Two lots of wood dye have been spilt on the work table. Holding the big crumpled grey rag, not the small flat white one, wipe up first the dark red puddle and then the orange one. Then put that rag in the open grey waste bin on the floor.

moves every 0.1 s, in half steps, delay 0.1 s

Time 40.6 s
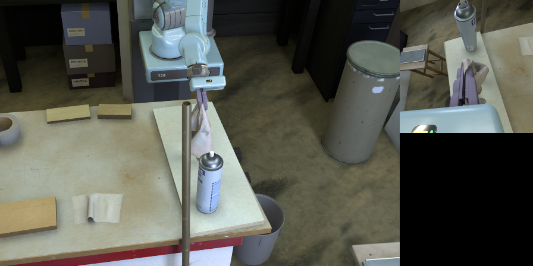C543 R518740534516556419402500480002e508667644

hold
R480506490
R458514477
R434522462e455516460
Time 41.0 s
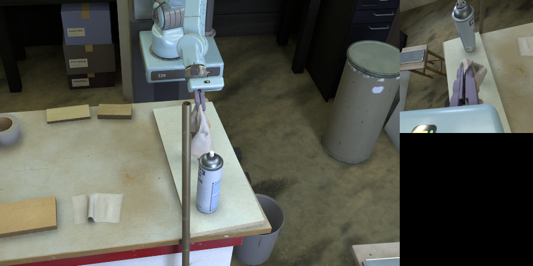C543 R513741531516556419402500480002e506668641

R420526453500502500500e444522452
R408528449e441528447
R410530449500502500500
R412534453
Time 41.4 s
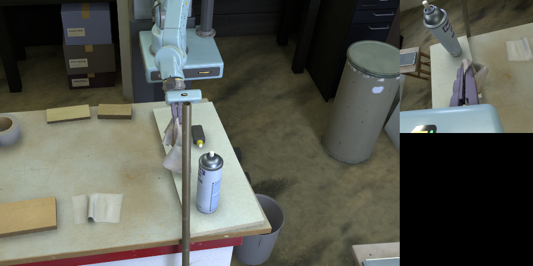C543 R495747520515556419402500482002e494674630

R415544456500502500500
R424562462504502499500
R439578471510500500500
R450592484514500503500
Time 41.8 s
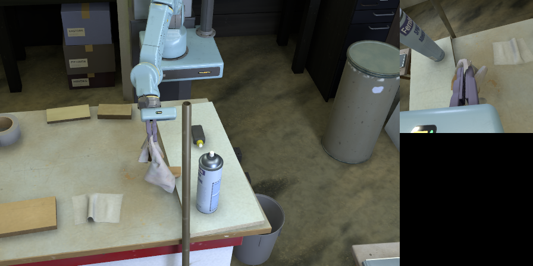C543 R478760512514559421401500483002e484684619

R464602495516500503500
R477606501516500503500
R478604506516500503500
R480592506514500503500
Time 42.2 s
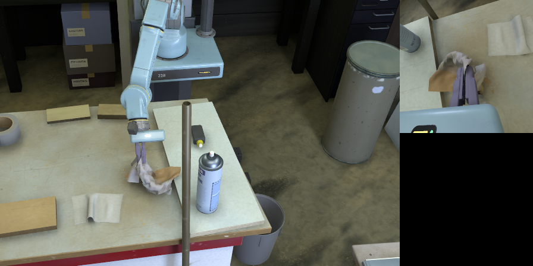C543 R472783512512568428401500483002e480696610

R482574507510500502500
R480558508
R474542509502500500500
R462526515
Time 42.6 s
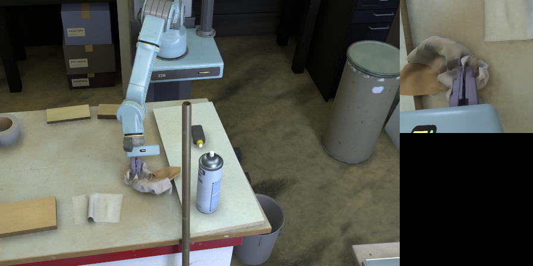C543 R467796513512572431401500483002e478704606

R453510521
R442510525
R440510524
R440510524
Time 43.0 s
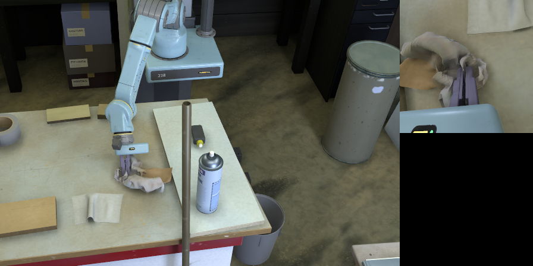C543 R457796518512571431401500483002e472703607

R446510524
R468510516
R495510505
R526510495
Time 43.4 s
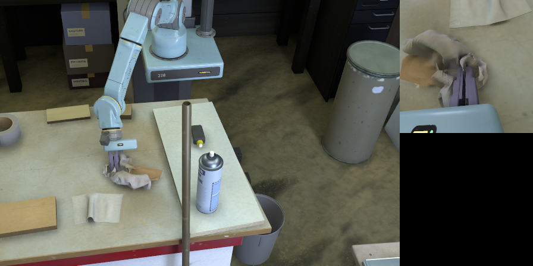C543 R450796520512571431401500483002e468702608

R548510485
R566510479
R570510477
R568510479
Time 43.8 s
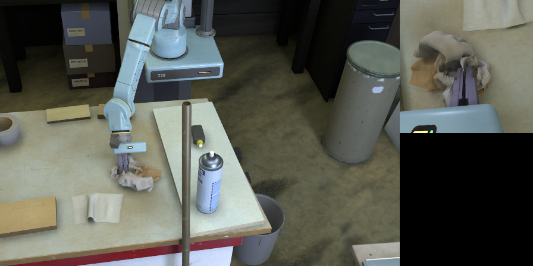C543 R461796517511572431401500484002e475703607

R559510481
R524510495
R484510507
R456510517
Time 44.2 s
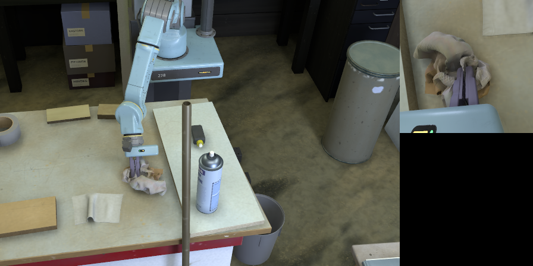C543 R466796515512571431401500483002e477703607

R440510522
R440510522
R453510519
R493510507
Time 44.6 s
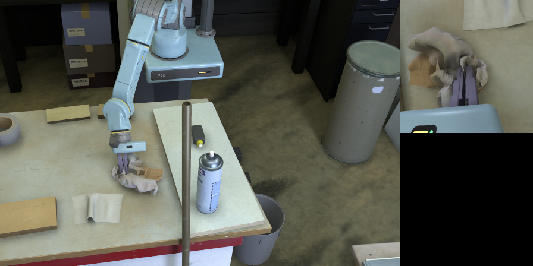C543 R455796519512571431401500483002e471702608

R534506495
R553490488500500500500
R555468489496500499500
R538430493490500498500
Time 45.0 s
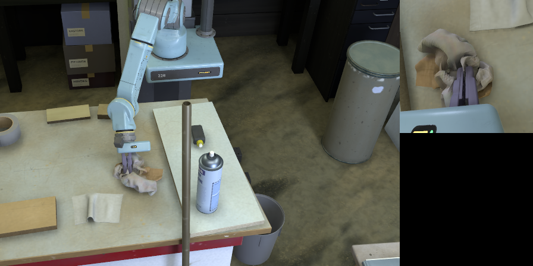C543 R464793518512571430401500484002e477700608

R523400499486498497500
R516390499484498497500
R520392500484500497500
R531398506484500499500
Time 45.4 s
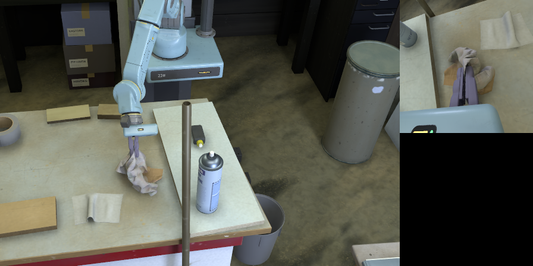C543 R468771518514562423401500483002e480687617

R543400511484498499500
R562414517490498498500
R575430523
R586446528
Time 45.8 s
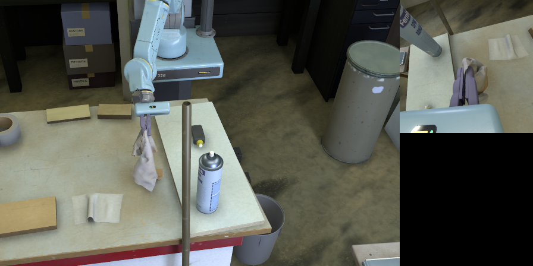C543 R481752521515556419402500482002e487676628

R594460531500498500500
R598468532
R598470532500498500500
R598472532
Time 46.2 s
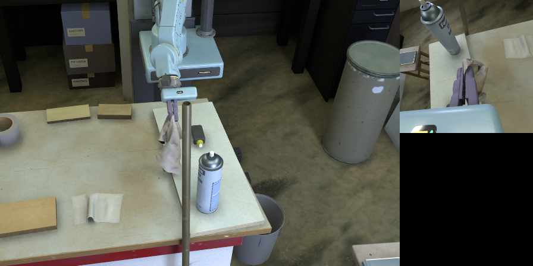C543 R502744528516556419402500481002e498669637

R592474531500498500500
R569480524
R544486515
R519496506
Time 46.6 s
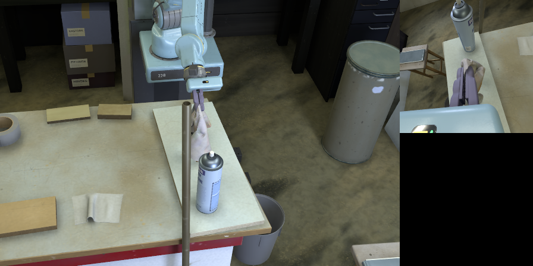C543 R517740534516556419402500480002e506666643

hold
hold
hold
hold
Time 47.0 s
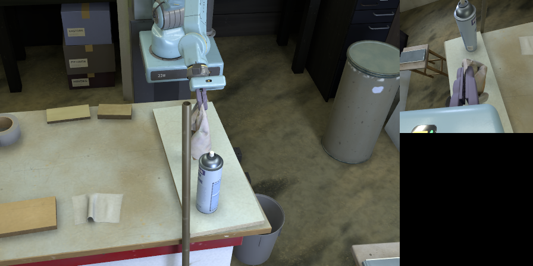C543 R518740534516556419402500480002e507666644

hold
hold
hold
hold
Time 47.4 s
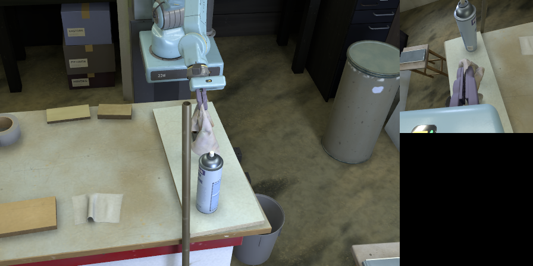C543 R518740534516556419402500480002e507666644

hold
hold
hold
hold
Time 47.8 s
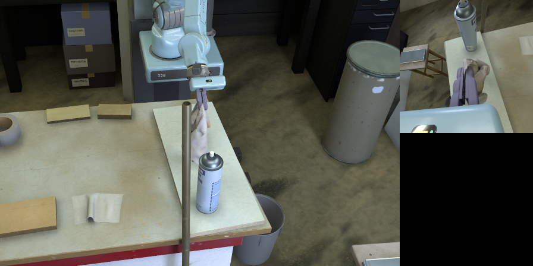C543 R517740534516556419402500480002e507666644

hold
hold
hold
hold
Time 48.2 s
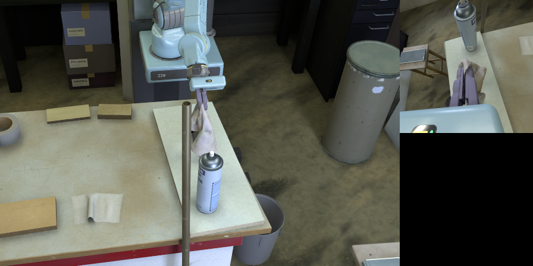C543 R518740534516556419402500480002e507666644

hold
hold
hold
hold
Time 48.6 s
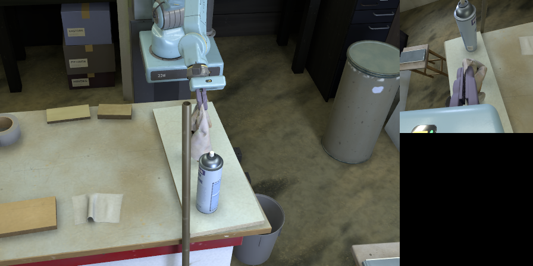C543 R518740534516556419402500480002e507666644

hold
hold
hold
hold
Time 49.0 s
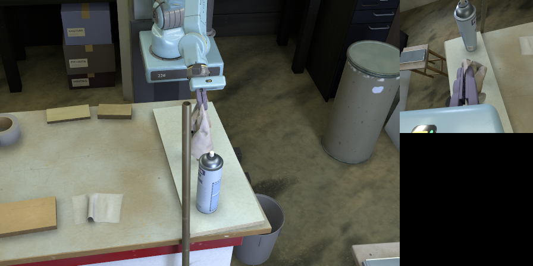C543 R517740534516556419402500480002e507666644

hold
hold
hold
hold
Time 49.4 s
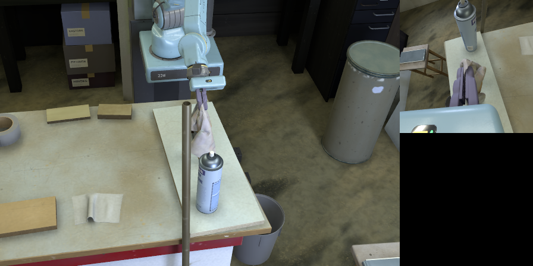C543 R517740534516556419402500480002e507666644

hold
hold
hold
hold
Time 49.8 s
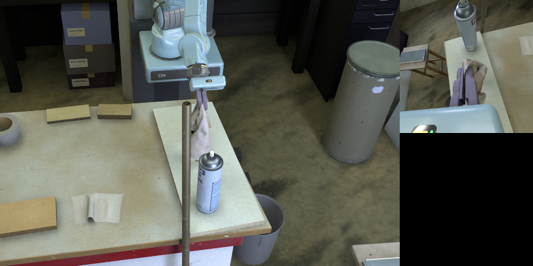C543 R517740534516556419402500480002e507666644

hold
hold
hold
hold
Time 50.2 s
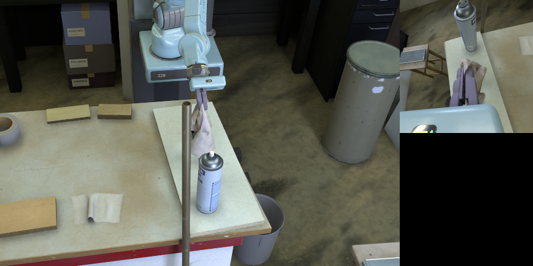C543 R517740534516556419402500480002e507666644

hold
hold
hold
hold
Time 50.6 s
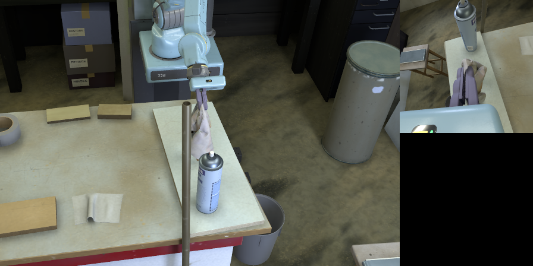C543 R517740534516556419402500480002e507666644

hold
hold
B500505500
B500515500
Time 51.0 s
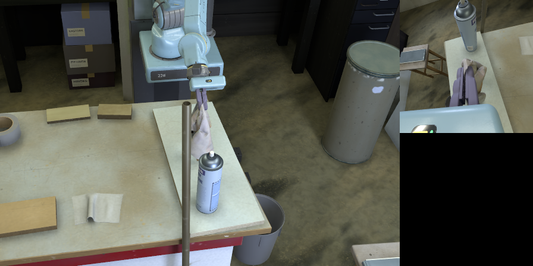C543 R518740534516556419402500480002e507666644

B500528500
B501541499
B501550499
B500557499
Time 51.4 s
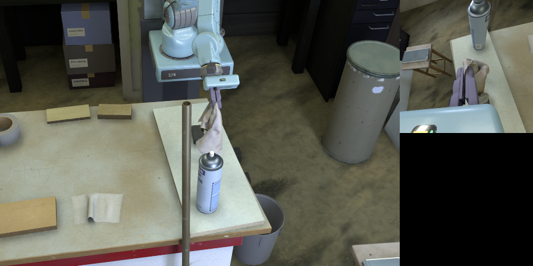C543 R534740537516556419402500480002e523666647

B500559500
B501559499
B501554499
B500547499
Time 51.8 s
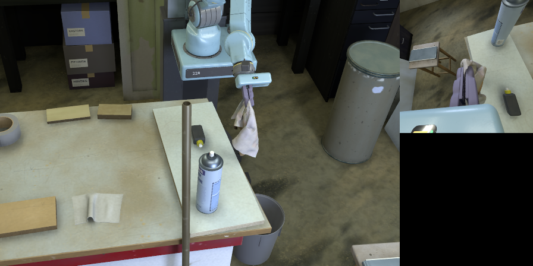C543 R558740541516556419402500481002e548666651

B500536500
B500524500
B500511500
hold
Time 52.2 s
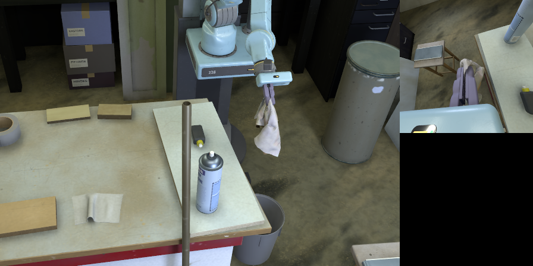C543 R570740544516556419402500481002e559667654

hold
hold
hold
hold
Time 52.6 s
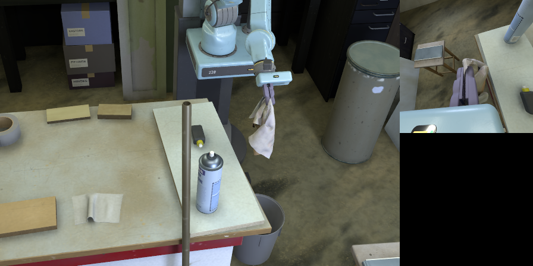C543 R569740544516556419402500481002e559666653

hold
hold
hold
hold
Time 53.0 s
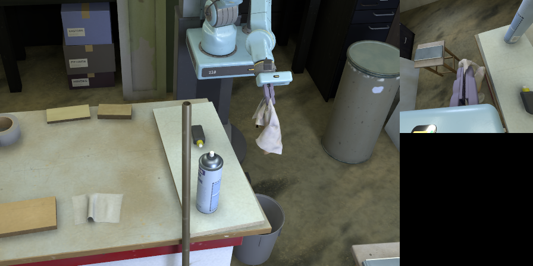C543 R569740544516556419402500481002e559666654

hold
hold
hold
hold
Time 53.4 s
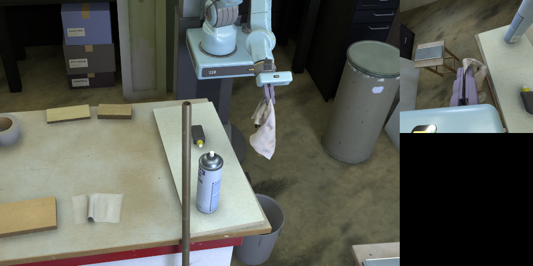C543 R569740544516556419402500481002e559666653

hold
R503500505
R516506522502492500500
R532514543505484503500
